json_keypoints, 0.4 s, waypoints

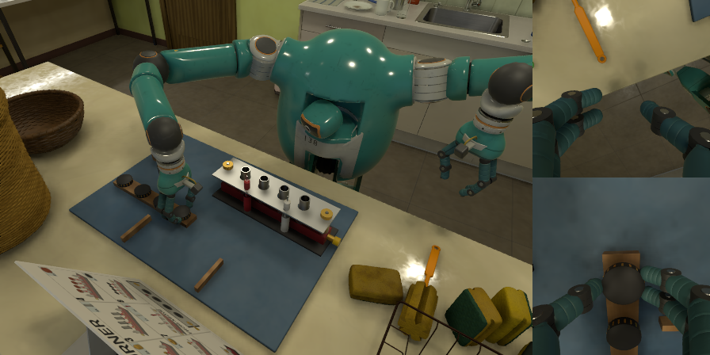R 487 -302 45, -1 0 -100, 97 -24 -1, 36, tips 0 -26 145, 12 27 146, -12 27 147. L 318 313 190, -1 0 -100, -64 -77 1, 37, tips 0 28 146, 12 -27 147, -12 -26 146. Base. Camera 970 66 683, -71 -21 -67, -31 95 2
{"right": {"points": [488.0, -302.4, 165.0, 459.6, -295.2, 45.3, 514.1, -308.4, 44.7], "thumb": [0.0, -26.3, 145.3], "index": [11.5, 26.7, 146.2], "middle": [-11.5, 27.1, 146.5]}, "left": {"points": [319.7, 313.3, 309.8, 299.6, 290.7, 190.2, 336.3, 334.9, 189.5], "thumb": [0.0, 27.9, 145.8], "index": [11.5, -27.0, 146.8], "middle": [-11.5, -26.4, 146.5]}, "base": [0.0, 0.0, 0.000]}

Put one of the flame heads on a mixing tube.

{"right": {"points": [484.5, -286.6, 215.2, 463.6, -281.2, 95.4, 503.3, -290.9, 95.0], "thumb": [0.0, -15.6, 142.2], "index": [11.5, 18.8, 144.2], "middle": [-11.5, 17.2, 144.5]}, "left": {"points": [319.5, 313.2, 309.8, 299.5, 290.7, 190.1, 336.1, 334.7, 189.4], "thumb": [0.0, 27.8, 145.9], "index": [11.5, -27.4, 146.0], "middle": [-11.5, -26.1, 146.2]}, "base": [0.0, 0.2, 0.000]}
